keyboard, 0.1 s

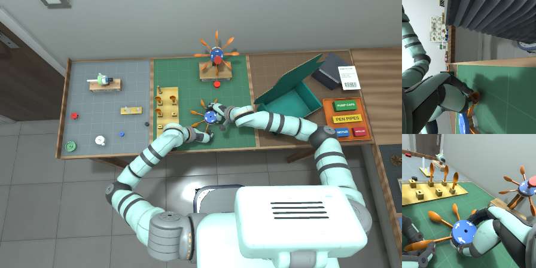R 46 938 337, -35 92 -17, -43 0 90, 47, tips 8 14 104, 19 74 105, 3 74 106. L 20 950 268, 21 82 53, -94 1 34, 0, tips 15 -37 102, 18 -44 106, 1 -42 104. Base. Camera 967, 0 96 27, 100 0 0

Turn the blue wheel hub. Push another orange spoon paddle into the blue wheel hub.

R> d1 r1 w2 x15 thumb -1 -6 3 index 0 4 1 middle 0 2 1 L> a1 s2 thumb -1 12 6 index 2 -11 5 middle -1 -4 2
